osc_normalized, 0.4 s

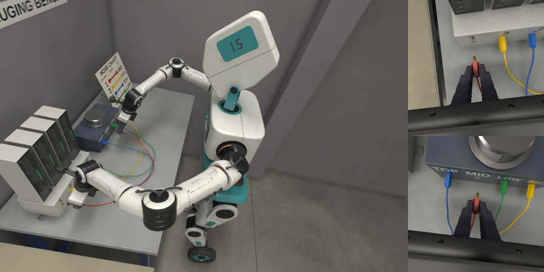R 584 -125 89, 34 -3 -94, -8 -100 0, 16. L 610 308 85, 34 -2 -94, -4 -100 1, 16. Base. Camera 239 716 946, -9 -72 -69, -98 -4 18

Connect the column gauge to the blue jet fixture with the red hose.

[0.140, 0.016, -0.150, 0.003, 0.002, 0.022, 1.00, 0.138, -0.006, -0.151, 0.004, 0.003, -0.025, 1.00, 0.000, 0.000, 0.000]
